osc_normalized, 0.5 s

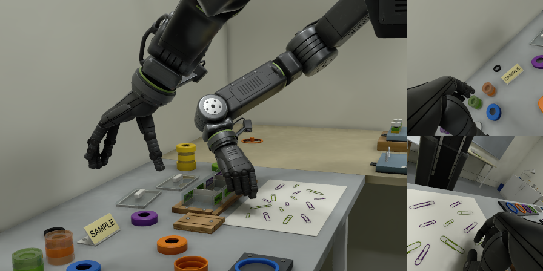R 370 -52 24, -16 -9 -98, -66 75 4, 6, tips 14 26 90, 15 52 91, 5 37 63, -8 34 55, -18 33 50. L 440 301 182, 0 0 -100, -100 0 0, 81, tips 13 10 103, 18 -89 104, 3 -90 105, -11 -90 102, -24 -88 86. Camera 16 1004 385, 39 -90 -20, -92 -39 -3

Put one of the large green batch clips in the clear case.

[-0.122, -0.107, -0.118, -0.002, 0.016, -0.012, 0.85, 0.000, 0.000, 0.000, 0.000, 0.000, 0.000, 0.000, 0.000, 0.000, 0.000, 0.000, 0.000, 0.000, 0.000, 0.000, 0.000, 0.000, 0.000, 0.000, 0.000, 0.000, -1.00, 0.000, 0.000, 0.000, 0.000, 0.000, 0.000, 0.000, 0.000, 0.000, 0.000, 0.000, 0.000, 0.000, 0.000, 0.000]
